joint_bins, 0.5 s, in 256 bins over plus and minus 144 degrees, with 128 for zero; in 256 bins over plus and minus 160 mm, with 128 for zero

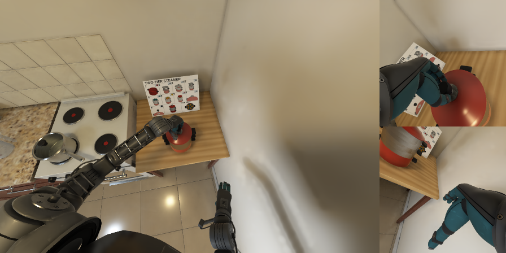R joints -44 15 -27 130 -38 -47 28, 267 -132 988, 16 -15 -98, 97 20 13, 96, tips 15 -12 123, 21 106 124, 4 106 125, -13 107 122. L joints 2 33 -20 114 16 -68 27, 493 237 1051, 0 1 -100, -100 8 0, 28, tips 16 -25 124, 24 -69 125, 6 -68 125, -10 -41 59. Torso joints 685. Base. Head 25 63. Camera 217 27 1749, 41 19 -89, 43 -90 0

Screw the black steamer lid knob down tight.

128 128 128 128 128 128 128 255 128 128 128 128 128 128 128 128 128 128 128 128 139 138 120 117 169 134 78 37 128 128 128 128 128 128 128 128 128 128 127 127 128 128 128 128 128 128
